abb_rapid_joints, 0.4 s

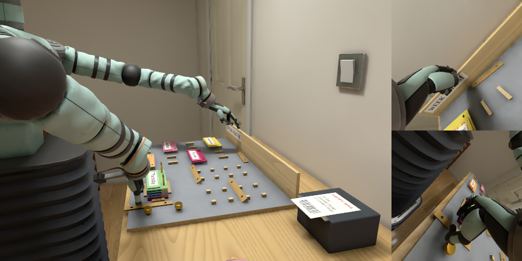R joints 48 80 -86 126 87 -24 -32, 296 -212 35, 6 2 -100, 11 99 2, 15, tips 14 20 90, 14 59 92, 5 36 62. L joints 73 28 -68 58 62 -61 66, 669 87 114, 5 0 -100, -99 11 -5, 0, tips 29 -68 79, 24 -96 101, 5 -34 57. Torso joints 292. Base. Camera 271 -861 392, 27 92 -27, 96 -29 -4
T_ROB_R: MoveAbsJ [48.1,80.3,-85.8,125.6,87.1,-24.4,-31.9], vmax, fine, tool0;
T_ROB_R: g_MoveTo 15.2;
T_ROB_R: Set_thumb [13.9,19.7,90.0];
T_ROB_R: Set_index [14.0,58.8,91.5];
T_ROB_R: Set_middle [5.2,36.3,62.0];
T_ROB_L: MoveAbsJ [73.4,27.8,-68.2,58.5,61.9,-60.6,66.2], vmax, fine, tool0;
T_ROB_L: g_MoveTo 0.0;
T_ROB_L: Set_thumb [28.5,-68.2,79.2];
T_ROB_L: Set_index [24.3,-96.1,100.5];
T_ROB_L: Set_middle [5.1,-34.0,57.3];
Set_torso [291.6];
Set_base [0.0,0.0,0.0];

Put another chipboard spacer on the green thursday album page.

T_ROB_R: MoveAbsJ [47.2,78.9,-86.0,123.9,86.5,-23.8,-32.6], vmax, fine, tool0;
T_ROB_R: g_MoveTo 14.9;
T_ROB_R: Set_thumb [13.8,19.8,90.0];
T_ROB_R: Set_index [13.9,59.3,91.1];
T_ROB_R: Set_middle [4.7,35.8,61.6];
T_ROB_L: MoveAbsJ [72.5,26.6,-68.5,56.6,60.6,-58.8,65.6], vmax, fine, tool0;
T_ROB_L: Set_thumb [27.7,-65.4,79.5];
T_ROB_L: Set_index [24.6,-92.4,101.9];
T_ROB_L: Set_middle [4.2,-33.4,54.1];
Set_base [0.0,0.2,0.0];
